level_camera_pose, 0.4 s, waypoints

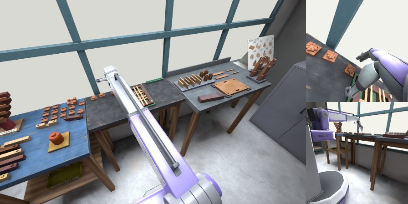R -314 597 793, 0 100 0, -33 0 94, 93, tips 15 -8 122, 24 99 121, 7 103 123, -8 31 78, -18 32 71. Base. Camera 1487, 0 68 73, 100 0 0
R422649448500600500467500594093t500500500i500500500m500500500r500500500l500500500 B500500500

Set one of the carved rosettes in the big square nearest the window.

R421652452500600500467500594065t500516500i500484503m500483500
